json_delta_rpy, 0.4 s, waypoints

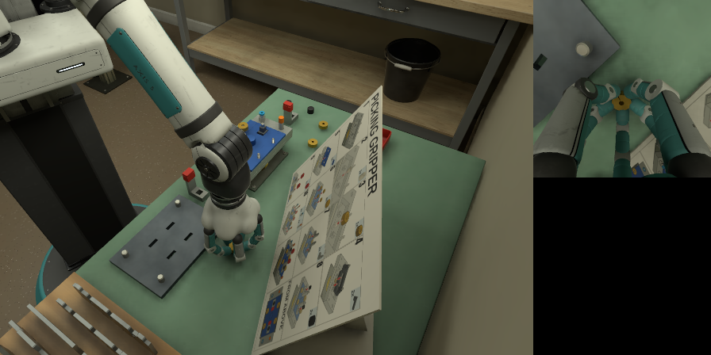R 595 246 16, -1 0 -100, 96 28 -1, 18, tips 0 -18 146, 16 -5 146, 10 13 146, -10 14 146, -17 -6 146. Base. Camera 961 76 636, -56 38 -73, 58 82 -2

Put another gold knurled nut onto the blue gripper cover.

{"arm": {"position": {"x": 0.3, "y": -0.1, "z": 6.8}, "grip": 0.02, "thumb": {"thumb_x": 0.0, "thumb_y": 15.6, "thumb_z": -9.2}, "index": {"index_x": -20.7, "index_y": 6.4, "index_z": -12.8}, "middle": {"middle_x": -13.4, "middle_y": -18.1, "middle_z": -14.2}, "ring": {"ring_x": 11.9, "ring_y": -18.0, "ring_z": -12.9}, "little": {"little_x": 19.8, "little_y": 6.9, "little_z": -12.6}}, "base": {"forward": 0.1, "left": 0.0, "turn_left": 0.0}}
